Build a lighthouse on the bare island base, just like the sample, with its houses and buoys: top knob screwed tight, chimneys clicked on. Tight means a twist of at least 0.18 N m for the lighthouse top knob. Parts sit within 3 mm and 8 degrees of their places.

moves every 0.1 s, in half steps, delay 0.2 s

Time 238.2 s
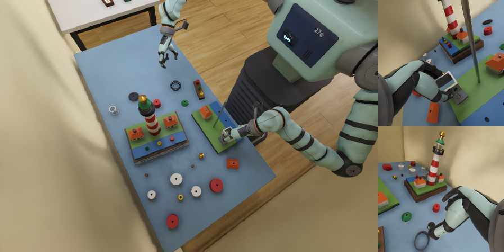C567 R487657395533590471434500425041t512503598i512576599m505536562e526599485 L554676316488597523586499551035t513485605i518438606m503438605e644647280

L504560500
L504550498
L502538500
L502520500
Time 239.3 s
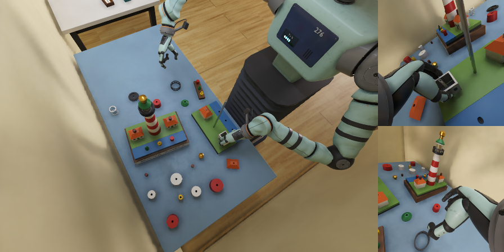C567 R488657395533590471434500425041t512503598i512576599m505536562e526599485 L554693316487597522585499552035t513485605i518438606m503438605e647652286

hold
L502498498
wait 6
L500500498502500502500
L500504498502500504500i498512497m501506498
L502506498502500504500
L502506500
L502508500
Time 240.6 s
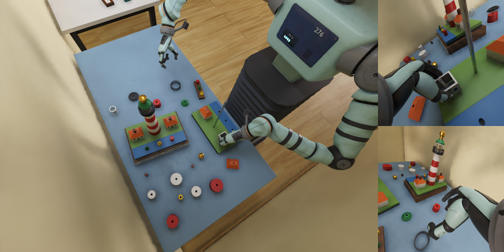C567 R488657395533590471434500425041t512503598i512576599m505536562e526599485 L554693316486596523585500552035t513485605i518438605m503438605e648652285

L502508500
L502504500
hold
hold
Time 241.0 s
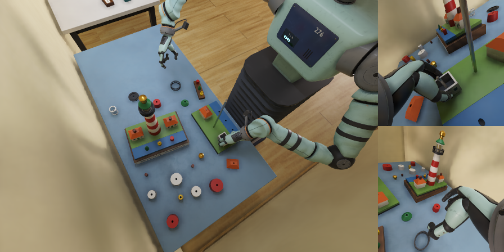C567 R488657395533590471434500425041t512503598i512576599m505536562e526599485 L554696316485596524585500552035t513486605i516438605m504438605e648653286

Lt501487498i500508499m501504500
L502496500t500496500i500503500m500501500
Lt500501500i500499500m500499500
L502496498t500501500i500499500
Lt500501500i500498500m500498500
Lt500502500i500498500m500498500
Lt500505500i500494500m500495500
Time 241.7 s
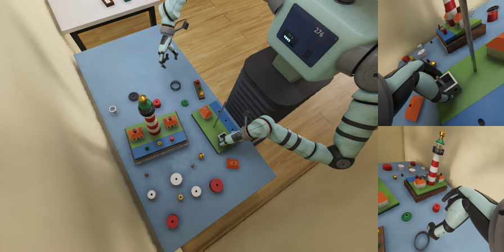C567 R488657395533590471434500425041t512503598i512576599m505536562e526599485 L554695316485596524585500552038t513488605i516437606m504437605e648652286

L504494500t500507500i500492500m500492500
L506482494t500505500i501493500
L509470486
L513462479498494498500
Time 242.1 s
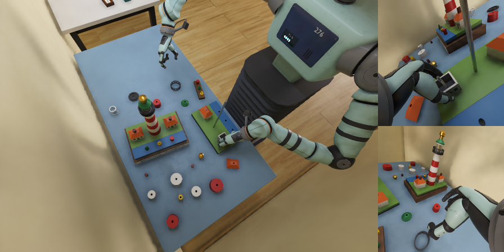C567 R488657395533590471434500425041t512503598i512576599m505536562e526599485 L554695316485596524585500552048t513492605i517431606m504432605e649652286

L519462473496486498500m500499500
L521478473494478498500e508500502
L519494473492472496500m500499500
L517498473492468494500
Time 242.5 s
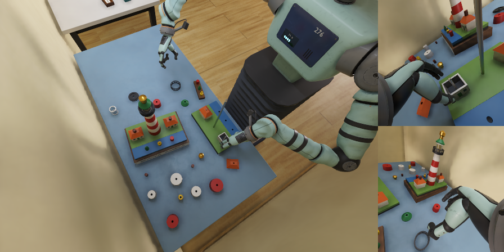C567 R488657395533590471434500425041t512503598i512576599m505536562e526599485 L557688311485597521581500559055t513495605i517427606m504428605e651650284

L517500473494466494500i500499500m500499500
L519502471492466492500
L519502471492466492500t500501500
L519502471494466492500e493522530
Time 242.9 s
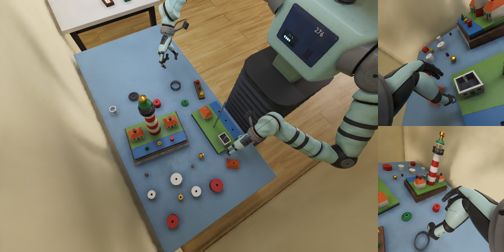C567 R488657395533590471434500425041t512503598i512576599m505536562e526599485 L560688305485598514567500574055t513495605i517427606m504427605e652654288

L519502471494466490500i500499500e489522532
L519502469494464490500e486524537
L517502469494464490500m500499501e484524539
L517500469494464490500m500499501
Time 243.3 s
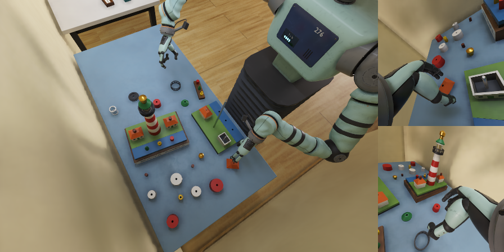C567 R488657395533590471434500425041t512503598i512576599m505536562e526599485 L564689298489599506546500589056t513495605i518426606m504427605e651659294

L519502469496466490500m500499500
L519512473496468490500
L515520477496472492500
L509526484498484496500
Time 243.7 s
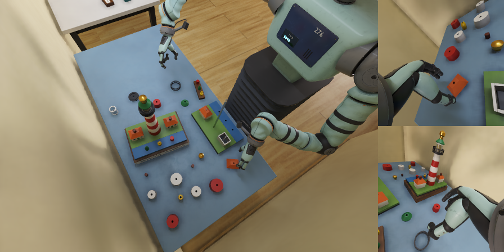C567 R488657395533590471434500425041t512503598i512576599m505536562e526599485 L568689291496600501520499598057t513495605i518426606m504426606e648663303

L506528492500494498500e500496492
L504518498
hold
L502498500
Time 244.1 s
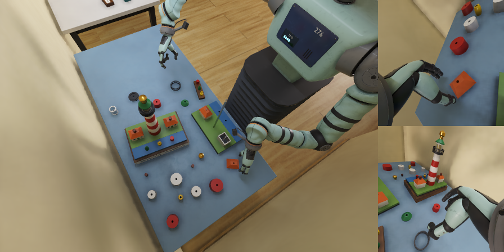C567 R487657395533590471434500425041t512503598i512576599m505536562e526599485 L570695287500600500507500600057t513495605i518426606m504425605e646665306

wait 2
Lt500501500i500499500m500501500
Lt500504500i499495500m500511497
Lt499509500i497492500m500528484
Lt500511499i496488498m501533469
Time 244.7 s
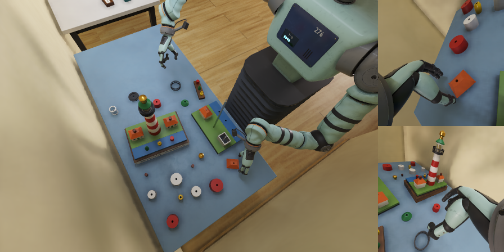C567 R488657395533590471434500425041t512503598i512576599m505536562e526599485 L571696287500600500507500600058t513496605i518425606m504426605e646665306

Lt500511499i496493499m502525466
Li498494498m501511476
hold
Lm500501494
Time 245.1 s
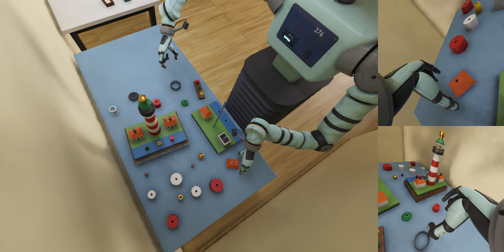C567 R488657395533590471434500425041t512503598i512576599m505536562e526599485 L571696287500600500507500600059t513509603i513412604m505463569e646665306

Lt500501500
L500504500t500492500i500505500
L498514500t500490498i500505499m500500499
L498522500t500491497i500509492
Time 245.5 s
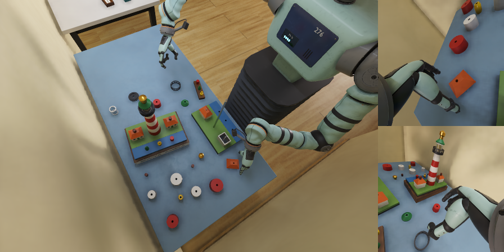C567 R488657395533590471434500425041t512503598i512576599m505536562e526599485 L570696287500600500507500600059t513510603i513415605m505464563e646665306

L498524500t500493494
L496524502t500494493
L496524502500498500500t500496498i500499500
L498522500t500495499i500504499m500500498e494496492
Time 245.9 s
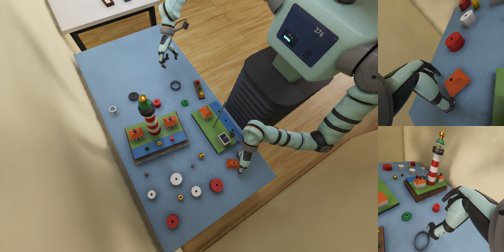C567 R488657395533590471434500425041t512503598i512576599m505536562e526599485 L569701288500600500507500600040t513498599i513426599m505464563e646664305

L498522502t500499499i500501500m500500499
L498518500t500496498i500504499m500500499
L500510500t500499495i500502494m500500501
L502510500t500498495i500502494
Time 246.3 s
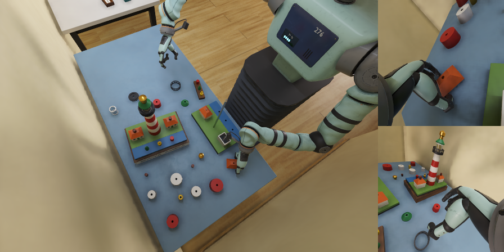C567 R488657395533590471434500425041t512503598i512576599m505536562e526599485 L568707288500600499506501600035t513493596i512428597m505464561e644664304

Lt500498496i500503495
Lt500495498i500504498
Li501505500
Lt501495499i501505500
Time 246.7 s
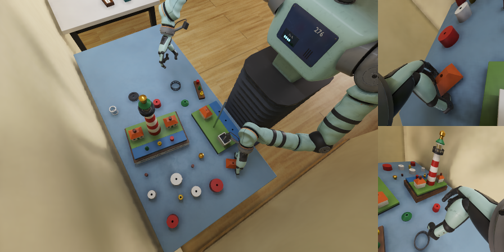C567 R487658395533590471434500425041t512503598i512576599m505536562e526599485 L568708288500600500506500600031t513491591i513431591m505464562e644664304

Lt500499500i500501500
Lt500497499i500503499m500500499
L502496500t500495500i500505499m500500497
L502492500
L502486500m500500497
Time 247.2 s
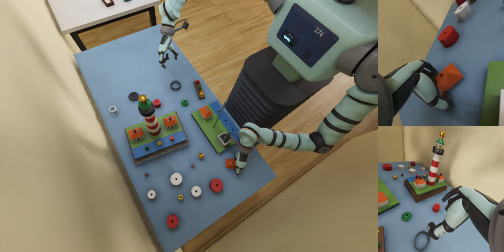C567 R488657395533590471434500425041t512503598i512576599m505536562e526599485 L568708288500600500506500600027t513487590i513433591m505464562e644664304

L502482500t501495499i501505499m500500497
L502476500
L502458500500502500500m500500497
L500438502500506500500e496500502
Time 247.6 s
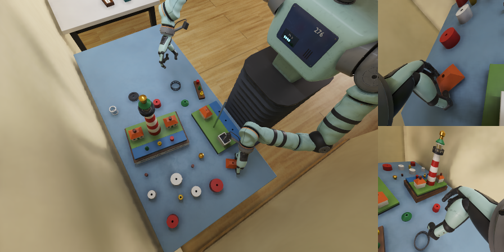C567 R488657395533590471434500425041t512503598i512576599m505536562e526599485 L568705288500600500506500600024t513486591i513435591m505463558e645664305

L498436510500516500500m500499498
L495446516498528500500
L495460520498534500500
L495474520500536500500
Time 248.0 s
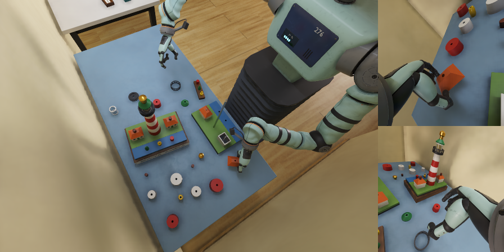C567 R488657395533590471434500425041t512503598i512576599m505536562e526599485 L568695289500600500512500599024t513486590i514435591m505463555e644664305

L495480518502534500500e508480460
L495480520502534500500e506478458
L493480520500536500500
L493480520500536500500
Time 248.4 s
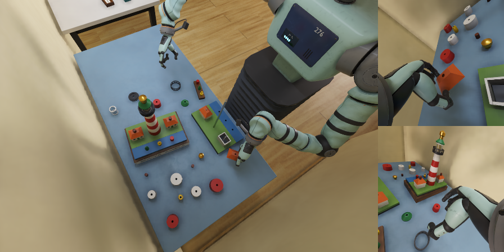C567 R488657395533590471434500425041t512503598i512576599m505536562e526599485 L566688294500600499541501591024t513485590i514435591m505462555e647660296

L495480520502534500500
L495478520502534502500
L495478520502534502500
L495482520502534500500e498472466
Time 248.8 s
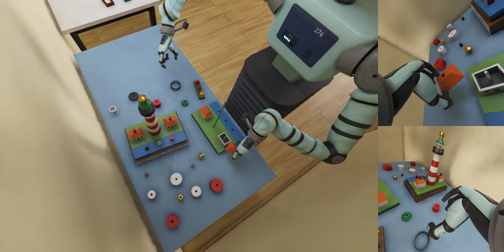C567 R488657395533590471434500425041t512503598i512576599m505536562e526599485 L564684298500600499561501579024t513485590i514435591m505462555e647656291

L493490522502532500500
L491500522502526500500
L491512520500516500500
L493520516500508500500
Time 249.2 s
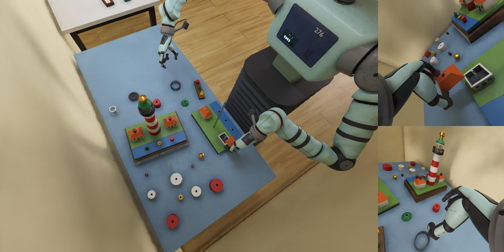C567 R488657395533590471434500425041t512503598i512576599m505536562e526599485 L562681303499600500579501561024t513485590i514435591m505462555e648651284

L498514510
L500502502
hold
hold
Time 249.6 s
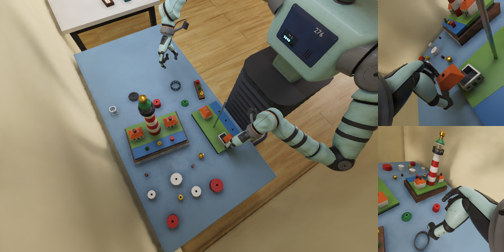C567 R488657395533590471434500425041t512503598i512576599m505536562e526599485 L560685306500600500584500554024t513485590i514435591m505462555e646651284

hold
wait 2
L493498514504500502500
L487498527506502504500
L485500527504502504500
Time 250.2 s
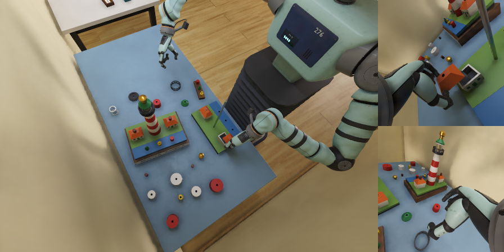C567 R488657395533590471434500425041t512503598i512576599m505536562e526599485 L559685307499600501584500554024t513485590i514435591m505462555e646652285

L487500523504502502500
L493500514
L500504504
L502508498
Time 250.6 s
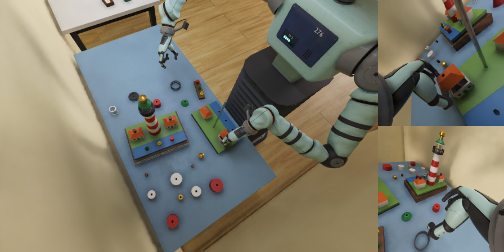C567 R488657395533590471434500425041t512503598i512576599m505536562e526599485 L556685312497600504585500553024t513485590i514435591m505462555e643653287

L504510498
hold
hold
hold
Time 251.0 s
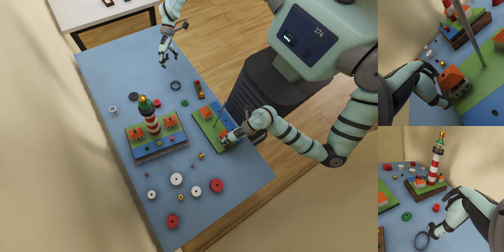C567 R488657395533590471434500425041t512503598i512576599m505536562e526599485 L556688312497600504585500553024t513485590i514435591m505462555e643654288

L502514500
L502530500e502498498
L502528500
L502518498
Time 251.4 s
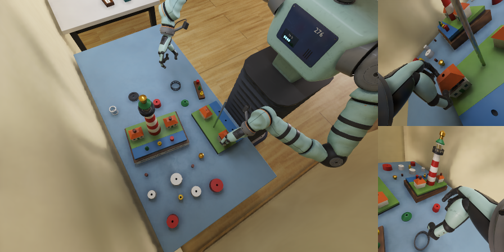C567 R488657395533590471434500425041t512503598i512576599m505536562e526599485 L556690313497600504585500553024t513485590i514435591m505462555e644654288

L502508500
L502500500
L502498500
hold
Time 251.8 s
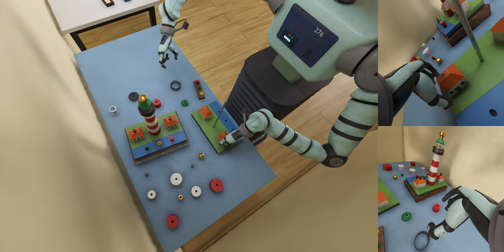C567 R488657395533590471434500425041t512503598i512576599m505536562e526599485 L556694312497600504585500553024t513485590i514435591m505462555e644654288

hold
L502500500
L502502500t499497500
Lt500499500i500501500
Lt500501500i500499500
Lt499502500i500498500
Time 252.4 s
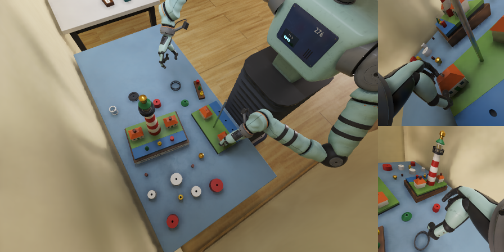C567 R488657395533590471434500425041t512503598i512576599m505536562e526599485 L556695313497600504585500553024t513485590i514435591m505462555e644654288

Lt499502500i500498500
Lt500503500i500497500
Lt500505502i499495503m500500501
L502496498t500508506i499492507m500501504
Lt500507506m500500505
Lm500500505
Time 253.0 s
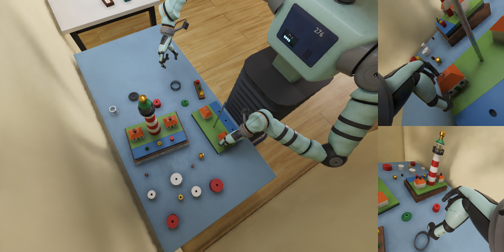C567 R488657395533590471434500425041t512503598i512576599m505536562e526599485 L556695312497600504585500553032t513490592i513430593m505463555e644654288

L502494500t500503502m500500504
L504482498
L506468494
L506456492
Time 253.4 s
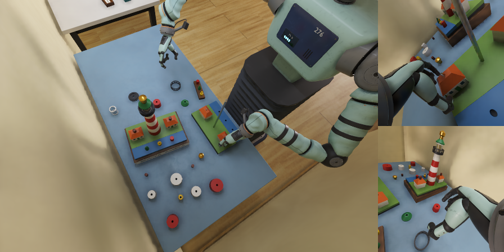C567 R488657395533590471434500425041t512503598i512576599m505536562e526599485 L556694312497600504585500553040t513496597i513425598m505463561e644654288

L501452488t500497497i500502497
L475466473500496500500t500496500i500503500
L446484458498492500500t500498498i500502498e453484488
L432498451498492498500t500498498
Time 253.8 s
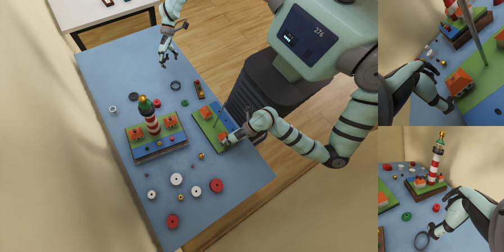C567 R488657395533590471434500425041t512503598i512576599m505536562e526599485 L557686311497600504585500553040t513497597i513425597m505463562e644653286

L426506449498492498500t500497500i500503499m500500499
L426508451498492500500t500499498i500501498m500500501
L428506451496492500500t500497496i500504496
L426506449496492500500m500500501
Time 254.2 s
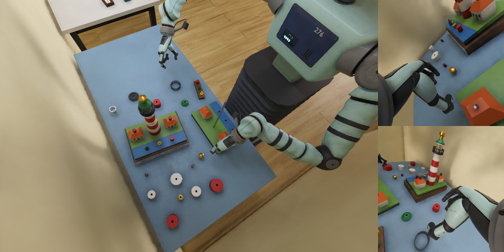C567 R487658395533590471434500425041t512503598i512576599m505536562e526599485 L542686300499600503582499558035t513493595i513428596m505463562e632649285

L424510449496492500500t500497497i500503498e430472507
L432518453498492502500t501496498i501503499e435472511
L446526462498494502500i501505499e449480516
L471528477498496502500t500497500i500501500
